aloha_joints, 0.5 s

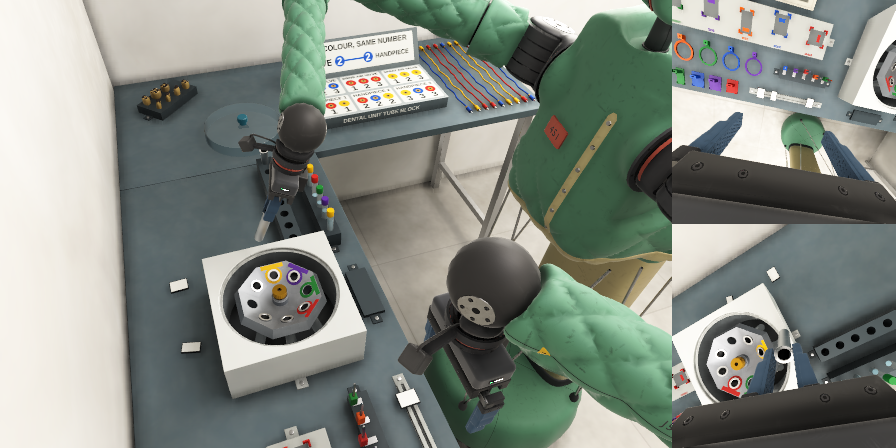R joints 108 40 -110 117 -103 74 -87, 747 -118 225, 35 -4 -94, -24 -97 -5, 24. L joints 109 71 -94 123 103 -99 52, 609 378 350, 0 0 -100, 0 -100 0, 110. Torso joints 683. Base. Camera 853 607 947, -23 -65 -73, -95 31 2
[1.906, 1.243, -1.634, 2.141, 1.795, -1.722, 0.913, 1.00, 1.890, 0.704, -1.927, 2.041, -1.796, 1.285, -1.515, 0.22, 0.683, 0.000, 0.000, 0.000]

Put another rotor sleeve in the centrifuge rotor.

[1.907, 1.241, -1.633, 2.143, 1.796, -1.723, 0.916, 1.00, 1.858, 0.504, -1.929, 1.981, -1.956, 1.233, -1.536, 0.00, 0.682, 0.000, 0.000, 0.000]
